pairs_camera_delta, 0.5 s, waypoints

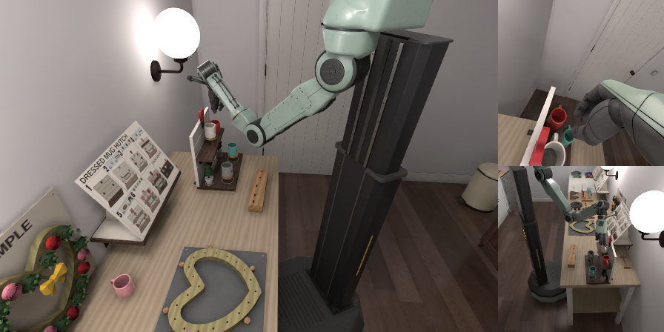R -164 -291 1342, -10 77 63, 40 -55 73, 17, tips 19 38 149, 30 74 150, 8 74 150, -13 49 80. Base. Camera 896, -1 -81 -58

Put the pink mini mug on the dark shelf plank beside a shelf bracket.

position x=-7 y=+91 z=-146 rotation rx=+2.1 ry=-26.9 rz=-22.2 grip=-1 thumb thumb_x=+0 thumb_y=+0 thumb_z=+0 middle middle_x=+0 middle_y=+0 middle_z=+0 ring ring_x=+0 ring_y=+0 ring_z=+0 | base forward=+0 left=+0 turn_left=+0.0
